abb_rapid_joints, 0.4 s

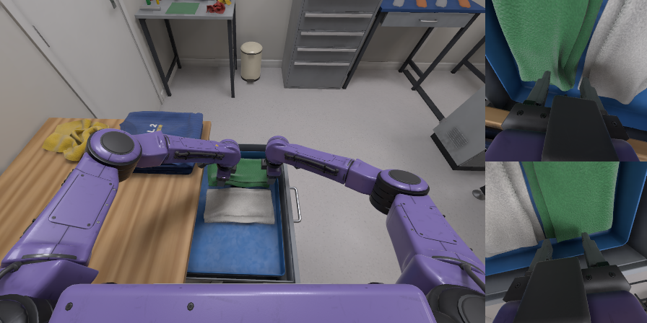R joints 63 27 89 76 -93 -81 -11, 548 -119 749, 11 0 -99, 99 -3 11, 60. L joints 85 9 53 71 -75 -71 -4, 538 91 749, 11 21 -97, -99 4 -11, 60. Torso joints 777. Base. Head 0 56. Camera 122 0 1481, 56 0 -83, 0 -100 0
T_ROB_R: MoveAbsJ [63.3,27.1,88.9,76.3,-93.2,-80.8,-10.7], vmax, fine, tool0;
T_ROB_R: g_MoveTo 59.8;
T_ROB_L: MoveAbsJ [85.5,8.9,52.6,71.3,-74.5,-71.2,-4.0], vmax, fine, tool0;
T_ROB_L: g_MoveTo 59.8;
Set_torso [777.0];
Set_base [0.0,0.0,0.0];
Set_head [0.0,55.9];

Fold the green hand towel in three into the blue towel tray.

T_ROB_R: MoveAbsJ [67.2,30.7,90.5,84.0,-88.4,-87.7,-6.0], vmax, fine, tool0;
T_ROB_L: MoveAbsJ [91.4,12.4,54.8,78.6,-71.5,-76.1,-1.4], vmax, fine, tool0;
